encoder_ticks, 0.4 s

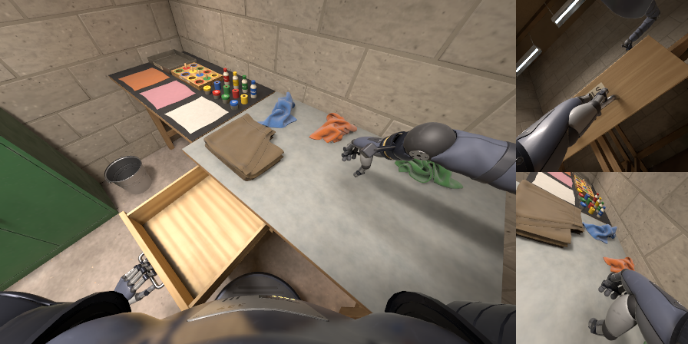R joints 95 79 -101 126 61 -56 46, 478 -302 938, 0 0 -100, 98 17 0, 50, tips 15 14 124, 21 79 125, 4 79 126, -12 80 122, -27 82 109. L joints -30 23 24 53 141 -97 -137, 205 363 648, 65 -58 -50, -37 34 -87, 0, tips 64 -95 80, 23 -81 106, 5 -84 111, -13 -79 107, -31 -99 105. Torso joints 662. Base. Head 0 53. Camera 125 -2 1365, 61 0 -80, 0 -100 0
3130,2948,893,3481,2742,1411,2573,50,15,14,124,21,79,125,4,79,126,-12,80,122,-27,82,109,1711,2304,2316,2655,3649,939,486,0,64,-95,80,23,-81,106,5,-84,111,-13,-79,107,-31,-99,105,662,0,0,2048,2048,2647

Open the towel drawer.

3131,2946,894,3483,2741,1407,2576,50,15,14,124,21,80,125,4,79,125,-12,80,122,-27,82,109,1720,2311,2317,2618,3654,914,486,0,64,-95,80,23,-80,105,5,-84,111,-13,-79,106,-35,-94,107,662,0,0,2048,2047,2647
